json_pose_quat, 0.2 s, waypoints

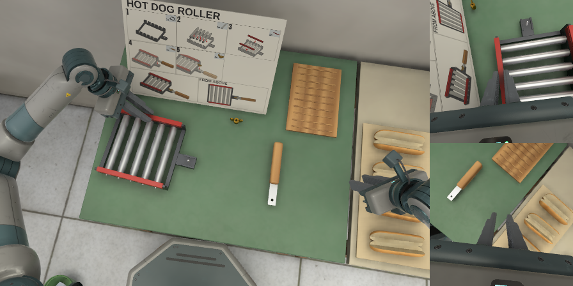R 430 -416 1000, 30 17 -94, 50 -87 0, 24. L 575 159 907, -4 -45 -89, -99 13 -2, 12. Base. Camera 208 -88 1911, 29 4 -96, 12 -99 -1
{"right": {"position": [0.430, -0.416, 1.000], "rotation": [0.045, -0.951, -0.254, -0.169], "gripper": 0.024}, "left": {"position": [0.575, 0.159, 0.907], "rotation": [0.167, 0.639, -0.734, 0.158], "gripper": 0.012}, "base": [0.000, 0.000, 0.000]}

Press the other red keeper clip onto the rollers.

{"right": {"position": [0.431, -0.415, 1.000], "rotation": [0.045, -0.952, -0.254, -0.168]}, "left": {"position": [0.575, 0.157, 0.891], "rotation": [0.168, 0.640, -0.734, 0.154], "gripper": 0.000}}
